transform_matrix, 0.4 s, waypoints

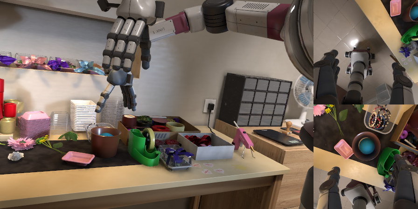R 641 -363 201, 8 -3 -100, -34 -94 0, 126, tips 0 -75 145, 23 74 147, 0 74 147, -23 74 147. L 455 -67 383, 0 0 -100, 0 -100 0, 126, tips 0 76 145, 23 -74 147, 0 -74 147, -23 -74 147. Camera 213 461 413, 31 -93 -20, -93 -34 14
right matrix: 0.936 -0.344 0.077 0.641 -0.342 -0.939 -0.027 -0.363 0.081 -0.001 -0.997 0.201; gripper: 0.126; thumb: 0.000 -0.075 0.145; index: 0.023 0.074 0.147; middle: 0.000 0.074 0.147; ring: -0.023 0.074 0.147
left matrix: 1.000 0.000 -0.001 0.455 0.000 -1.000 0.000 -0.067 -0.001 0.000 -1.000 0.383; gripper: 0.126; thumb: 0.000 0.076 0.145; index: 0.023 -0.074 0.147; middle: 0.000 -0.074 0.147; ring: -0.023 -0.074 0.147

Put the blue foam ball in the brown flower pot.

right matrix: 0.937 -0.343 0.069 0.601 -0.342 -0.939 -0.024 -0.341 0.073 -0.001 -0.997 0.246; thumb: 0.000 -0.076 0.145
left matrix: 1.000 0.000 0.000 0.455 0.000 -1.000 0.000 -0.067 0.000 0.000 -1.000 0.383
